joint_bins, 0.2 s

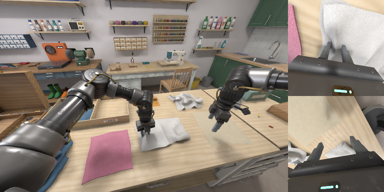R joints 118 27 -127 91 -67 24 67, 576 -275 1012, 0 0 -100, -99 11 0, 86. L joints 98 11 -116 96 -64 5 25, 514 100 874, 1 0 -100, 50 -86 1, 34. Torso joints 734. Base. Camera 136 20 1448, 80 19 -57, 23 -97 0

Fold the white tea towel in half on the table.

128 128 128 128 128 128 128 199 128 127 128 127 128 128 128 79 128 128 128 128
